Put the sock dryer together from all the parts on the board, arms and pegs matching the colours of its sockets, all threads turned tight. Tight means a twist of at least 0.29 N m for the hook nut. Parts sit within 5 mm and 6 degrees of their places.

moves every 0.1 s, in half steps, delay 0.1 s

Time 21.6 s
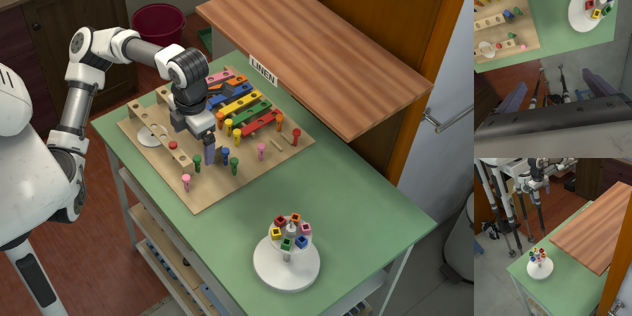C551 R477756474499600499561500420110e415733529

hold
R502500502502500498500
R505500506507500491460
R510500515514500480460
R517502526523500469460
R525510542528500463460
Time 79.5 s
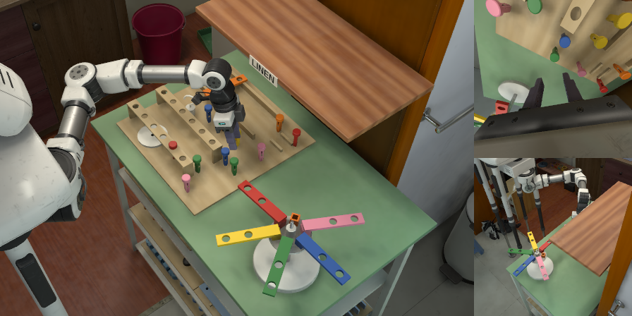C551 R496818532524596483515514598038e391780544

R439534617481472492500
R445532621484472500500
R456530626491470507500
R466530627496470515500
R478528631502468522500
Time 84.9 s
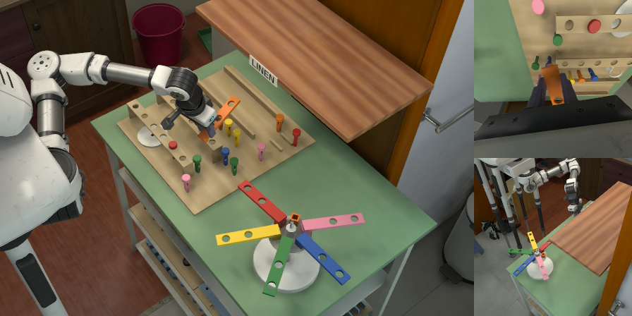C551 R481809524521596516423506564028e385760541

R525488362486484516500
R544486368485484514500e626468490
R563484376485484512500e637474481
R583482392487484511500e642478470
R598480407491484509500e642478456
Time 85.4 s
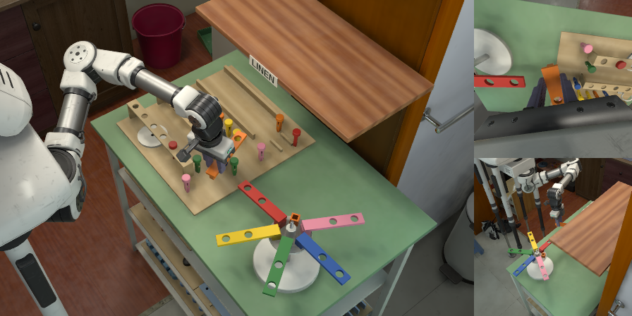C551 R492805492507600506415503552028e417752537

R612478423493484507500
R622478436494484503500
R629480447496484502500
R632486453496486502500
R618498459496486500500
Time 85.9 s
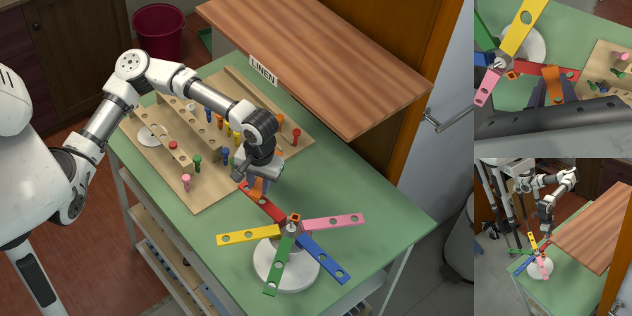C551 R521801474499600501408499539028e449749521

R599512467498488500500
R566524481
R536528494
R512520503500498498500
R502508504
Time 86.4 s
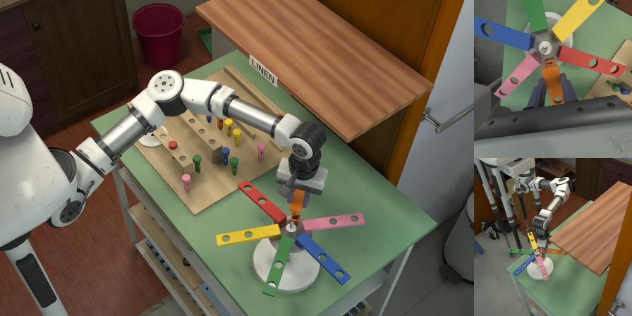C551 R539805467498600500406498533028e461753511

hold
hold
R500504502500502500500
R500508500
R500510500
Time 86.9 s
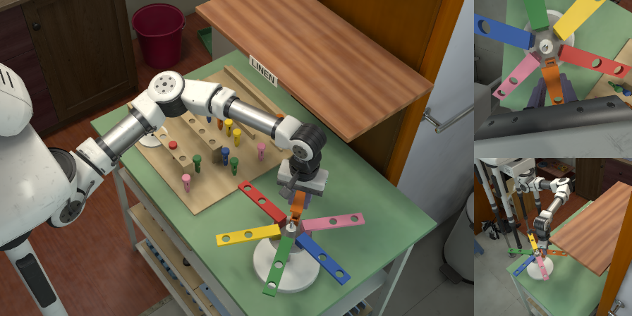C551 R539807468498600499406498533028e461753512

R500508500502500500500
R500506500
R500508500
R500516500
R500524500
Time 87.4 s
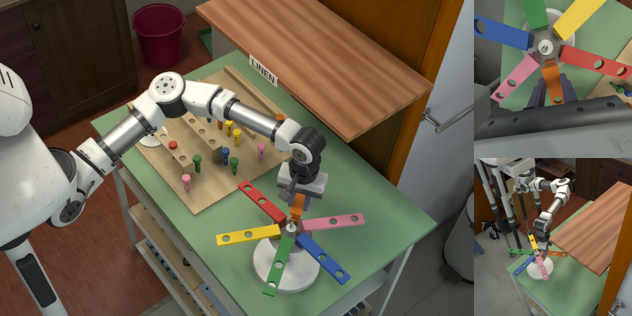C551 R539809468498600500406498533028e461754512

R500524500
R500516500
R500508502
hold
hold
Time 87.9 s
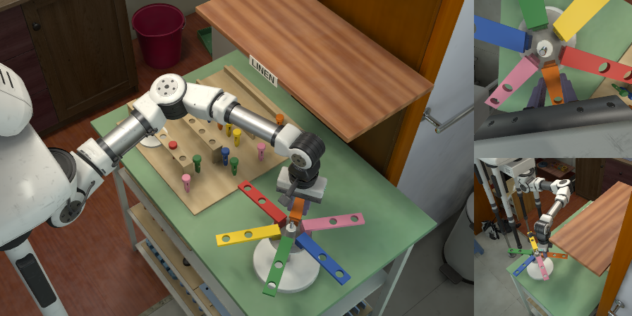C551 R539813468498600500406498533028e462756512

R500500500500500500510
R500500500500500500507
hold
hold
R500500500
hold
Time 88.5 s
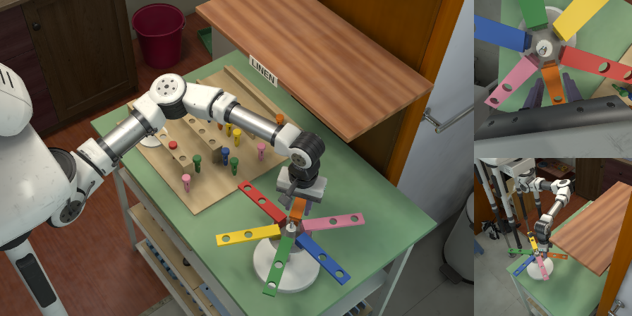C551 R539813468498600500406498533035e462756513

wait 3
R496488502498500498500
R491474509498500496540
R475460525497502494540
R454458541497506492540e441486549
R430472562501508490540e415490568
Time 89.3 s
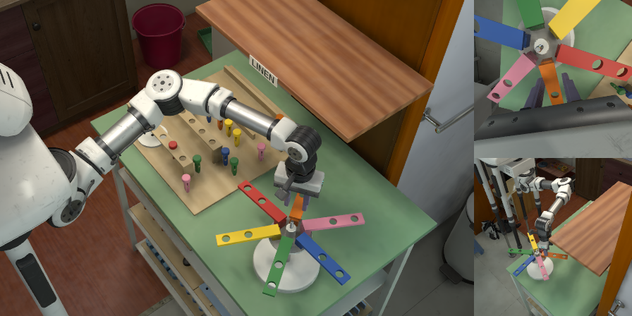C551 R536807471501600498406502534040e455753518

R414490576505510487540
R405508583507512489540
R403518583509514491533
R403526585509514493500
R407526589509512493500
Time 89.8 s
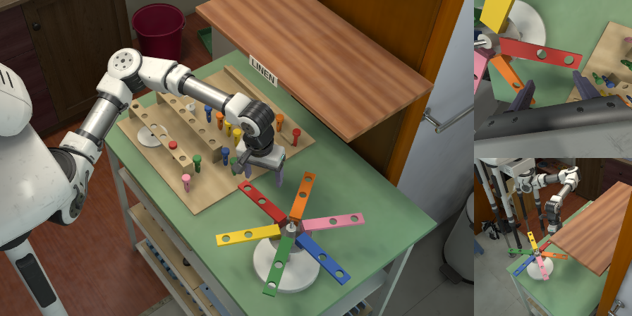C551 R514807490512599502411510544085e425753535

R410524593509510495500
R412524594510510497500e378526528
R414522598508510497500
R419522600506510497500
R421520601506510499500
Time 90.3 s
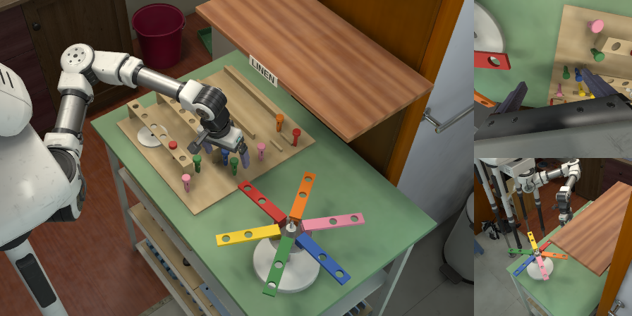C551 R491812514518598508416511553108e393759542

R423520603506510499500
R425520603506510499500
R425518605506510499500
R423520603506510501500
R419520602506510499500
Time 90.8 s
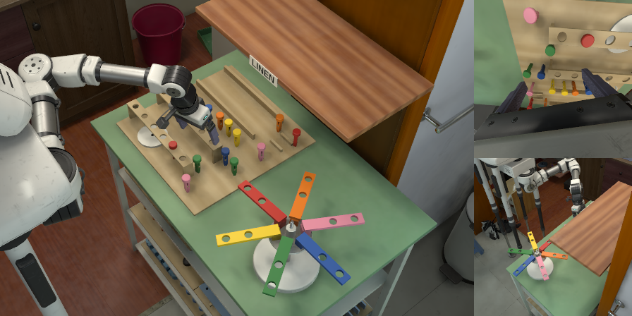C551 R471817540520597511421510561108e367766538

R414524594510512497500
R407526587513512492500
R403530565517514490500
R400534543521516486500
R403542511526518481500
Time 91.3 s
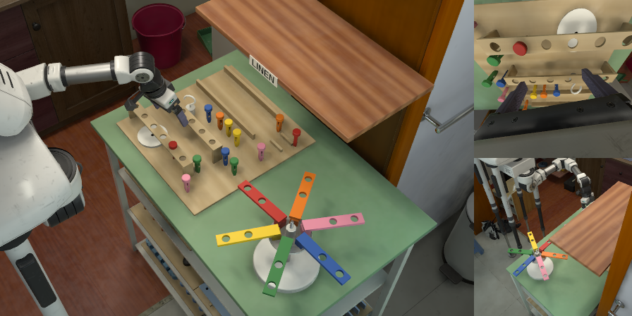C551 R448824561528594518429507570108e342776525

R406548488530516479500
R430552482528514479500
R455554489522510483500
R486554502513506491500
R507550511506502495500
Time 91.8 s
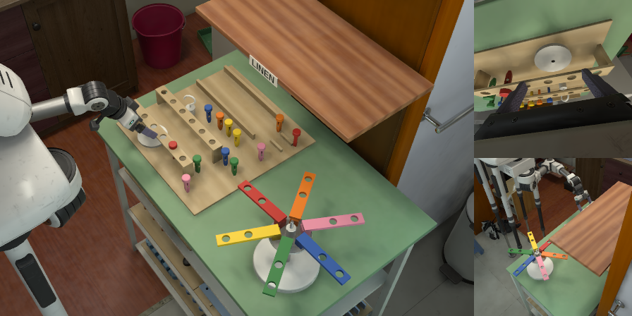C551 R431837560546582534439501579108e322794501

R518542516
R518532514500500500500
R509516507
hold
R500500500
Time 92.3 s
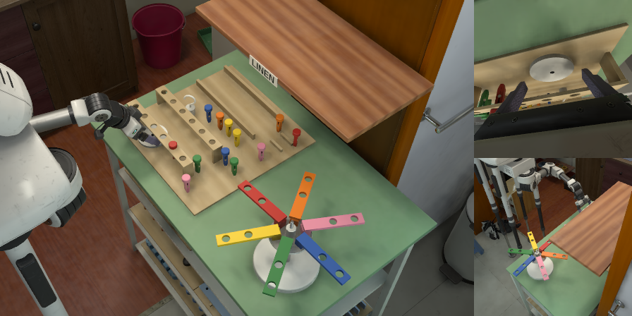C551 R434845563547581535439501579108e324799504

hold
hold
R504506502
R507514505
R513522509
R513524511
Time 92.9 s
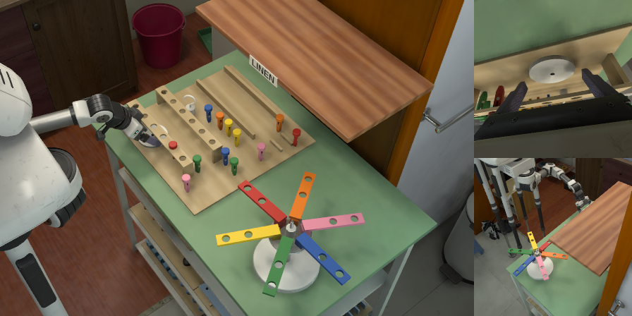C551 R435847563547581535439501580108e325800505

R511520509
R509514507
hold
hold
hold
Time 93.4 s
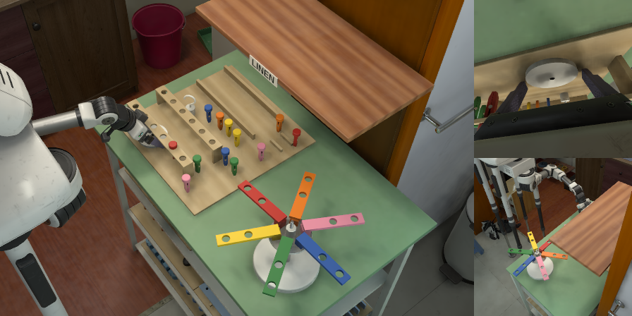C551 R437850565547581535439501579108e327802507

R500500500500500500460
R500502500500500500460
R500502500500500500460
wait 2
R500498500500500500460
R500498500500500500490
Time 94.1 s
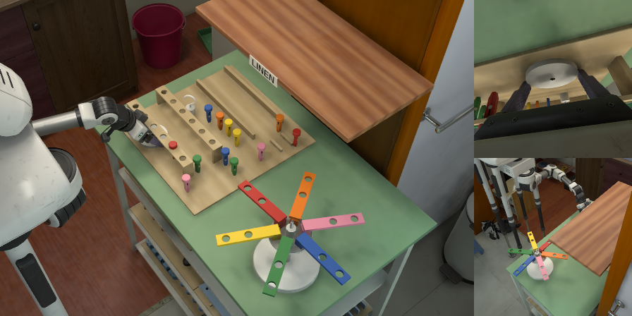C551 R437850565547581535439501579093e327802507

R500500500500500500490
R500500500500500500490
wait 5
R491494493496500504500
R482486486493500511500
R467478477488500517500
R456474467481500526500
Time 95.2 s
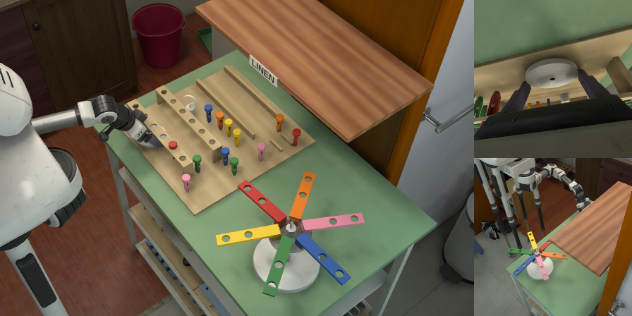C551 R435849563543584532439500579093e326797507

R443468458475500533500
R438462453474500535500e501426512
R449454459479500528500e501436508
R466444470484500520500
R490424479
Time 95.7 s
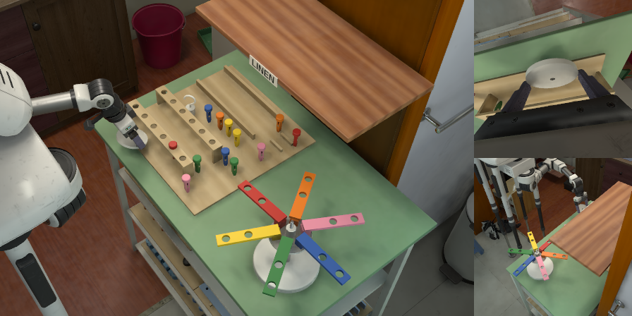C551 R421839553520597515439500579093e326779509

R506402481496500504500
R518386478
R525378473
R535378468
R544384461500504498500
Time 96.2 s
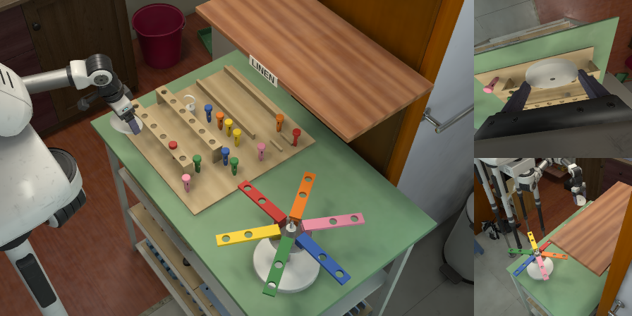C551 R424812547517598513439500579093e330763511

R559398449500506496500
R574416437499508494500
R586440426501510492500
R594460421501514490500
R599476417501514490500
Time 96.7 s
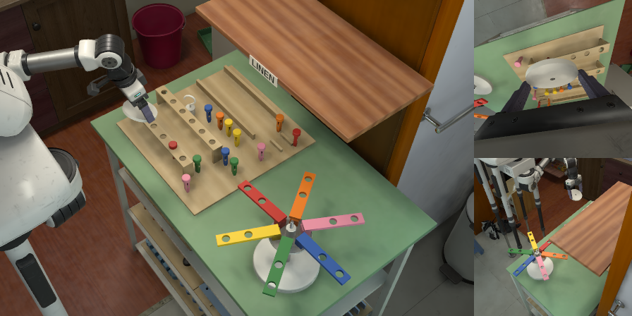C551 R441790532522597512444502583093e342750519

R601484416501514490500e580474547
R601490414503516490500e593496558
R601492416503516488500e601498555
R601496416503514488500e615504554
R601496416503514488500e621498543
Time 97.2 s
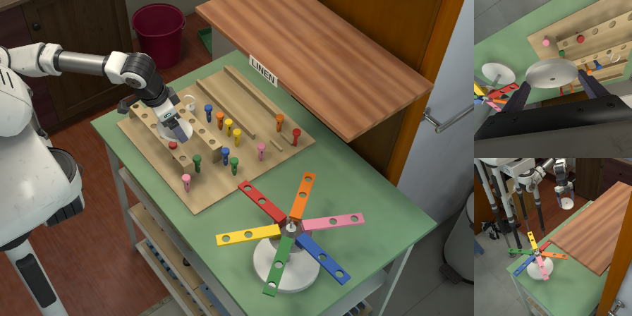C551 R467786512532594511456505590093e367746532

R601498414503516488500e633510540
R601498416503514488500e636504525
R601500416505514487500e643514518
R601502416505514487500e641510504
R601504416505514487500e634502491
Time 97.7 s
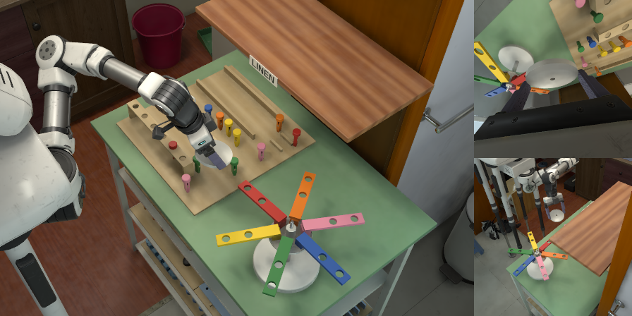C551 R493786490542590509468505595093e402748538

R601506416505514487500e635512483
R601508416507514487500e632514473
R602512418507514489500e621504462
R602516420507512489500
R598522421505512487500
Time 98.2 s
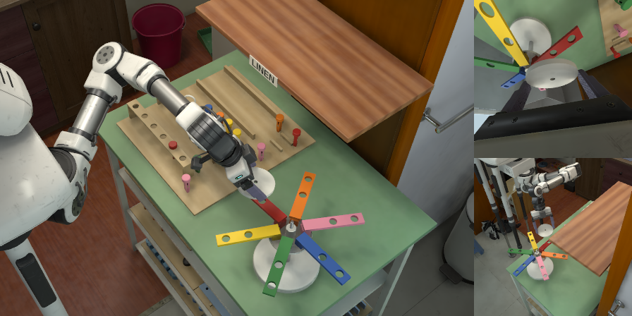C551 R519789468551586508480502598093e434749530

R585534432505510487500
R567544448505508491500
R541544471504506496500
R519536490
R504522502
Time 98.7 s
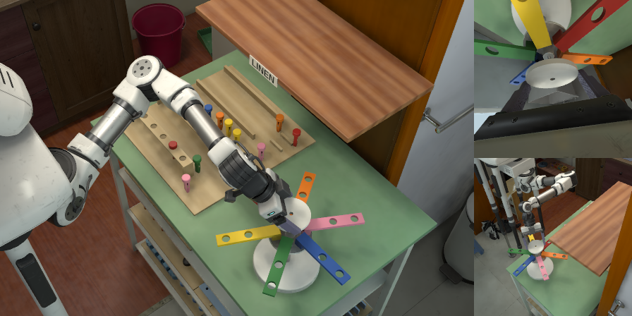C551 R536799454557582508487500599093e449752522

hold
hold
hold
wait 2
R500504502500500498500
R500508502
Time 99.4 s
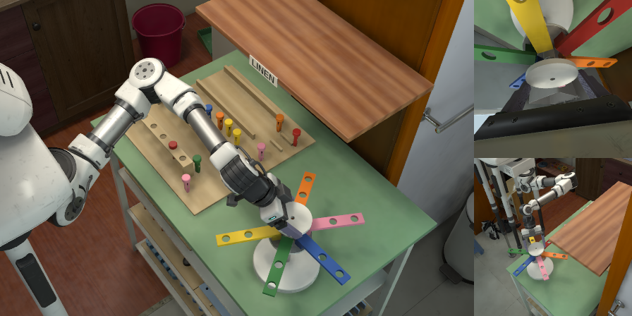C551 R536801454557582508487500599093e449752523

R500510500
R500508500
R500508500
R500510500
R500520500
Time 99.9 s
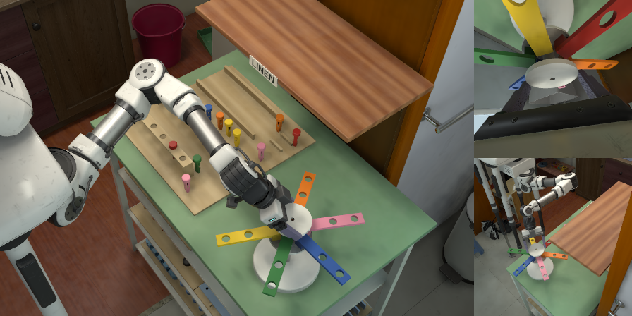C551 R537803455558581507487500599093e449754523

R500530500
R500528500
R500518500
hold
R500502500
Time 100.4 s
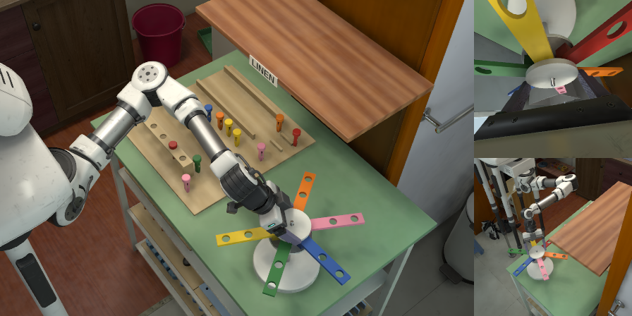C551 R537809455558581507487500599093e450756523

hold
hold
R500500500500500500510
hold
hold
hold
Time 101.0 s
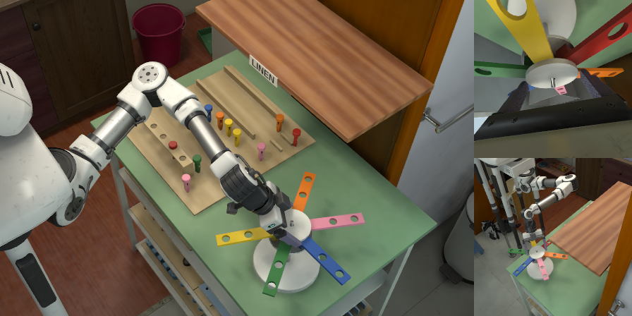C551 R537809455558581507487500599103e450756523

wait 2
R490488499
R478476500498500500460
R459460513498498502460
R443454528498498504460
R432464558497496508500
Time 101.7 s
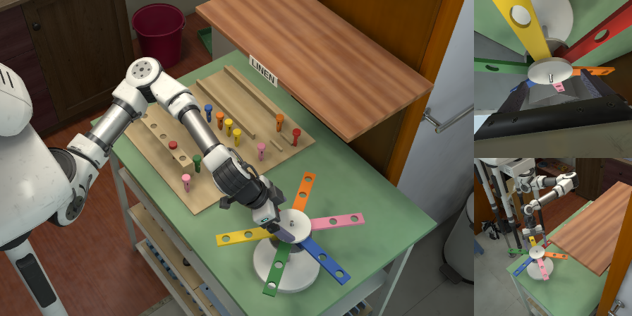C551 R529802457557582507486501599103e443753527

R429482586495494513500
R434504610494492515460
R439518617492492517468
R443528621492492517500
R445532621494492517500
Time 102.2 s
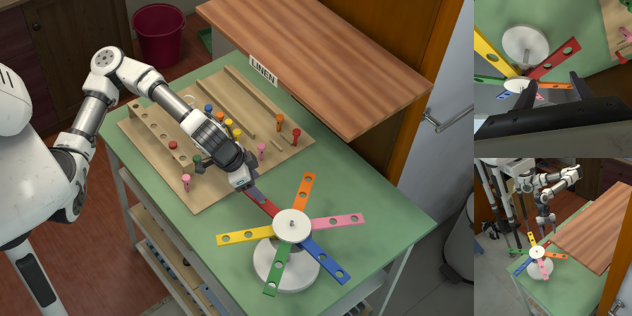C551 R513802483546589505480505598063e417758539

R443536619496490517500
R443536617496490517500
R441538617494490517500e417536511
R441538617494492515500e420538507
R441540617496492515500e426532502
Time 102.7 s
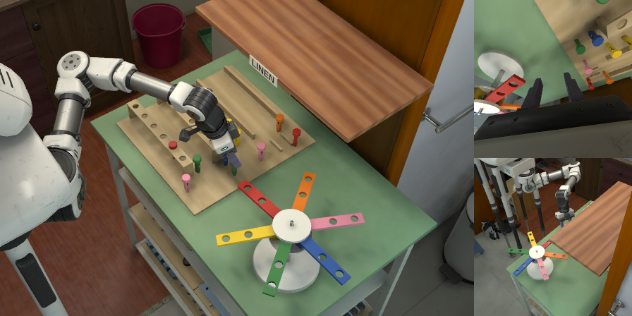C551 R498811513533594503472507596043e394767543

R441538617496490517500e436526499
R441536617496490517500e445520496
R443534619498490516500
R445532619498490516500
R447526621498490516500
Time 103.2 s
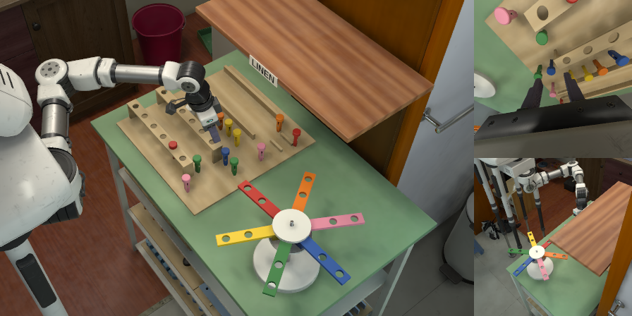C551 R482821543519598501463506593043e381772542

R449522624498490514500
R450520626498492514500
R452518626498492516500
R453518624498490516500
R458522615500490514500
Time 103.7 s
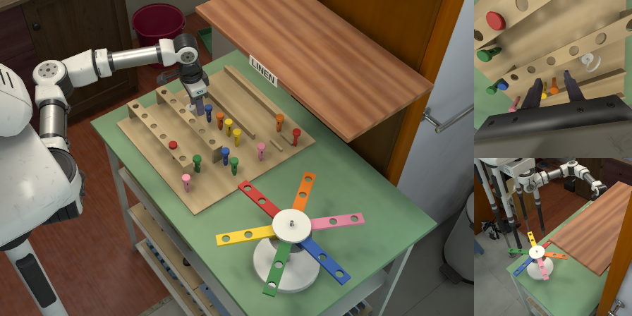C551 R469827574506600498456504590043e382772542

R465526600501492512500
R477528569501496508500
R490526537501498506500
R498518514
hold
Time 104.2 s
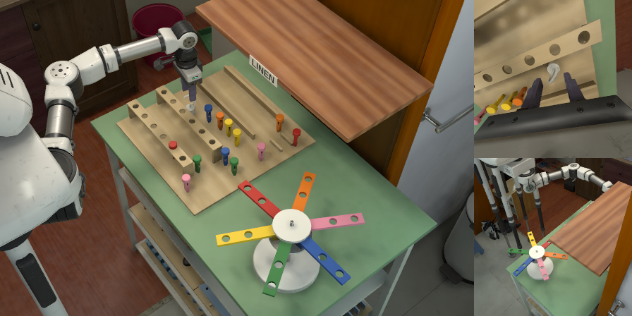C551 R464833589499600497452502588043e387774543

hold
hold
hold
R502512498500504500500
R502526498500506500500
R500538500
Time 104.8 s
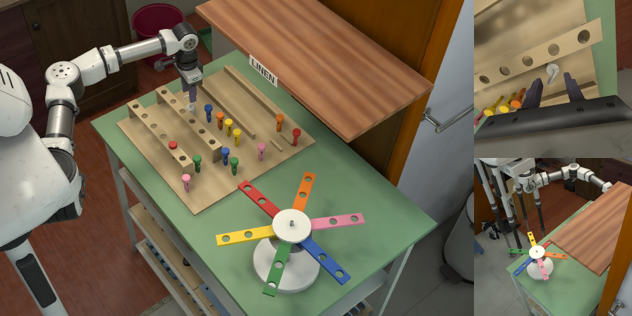C551 R464836589499600498454501589043e387775543

R500540500
R500542500
R500540500
R500540500
R500538502
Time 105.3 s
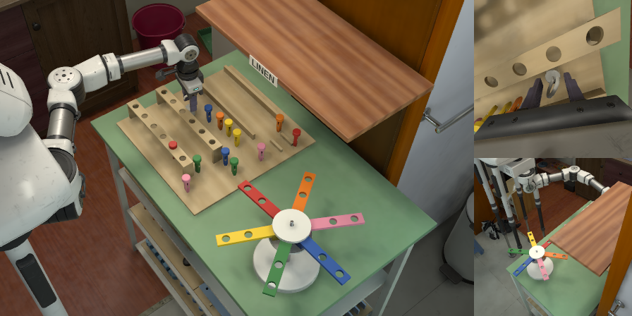C551 R464846589499600498454501589043e387780544

R500530502
R500520500
R500510500
hold
R500500500
